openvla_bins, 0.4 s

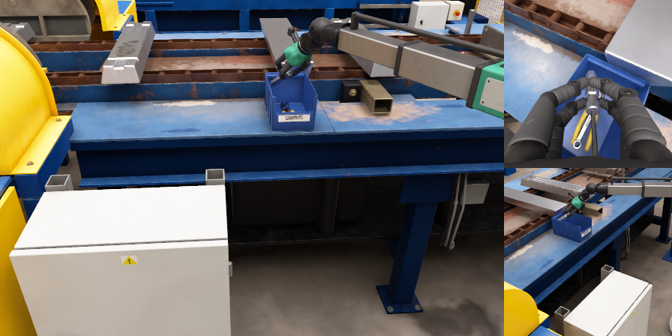R 109 -334 1585, -40 32 86, 82 -30 50, 0, tips 18 -5 146, 18 8 146, -18 21 146, -18 -7 146. Camera 1644, 0 -86 -52

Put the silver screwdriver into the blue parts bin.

128 139 135 128 128 128 1 128 128 128 128 128 128 128 128 128 128 128 128
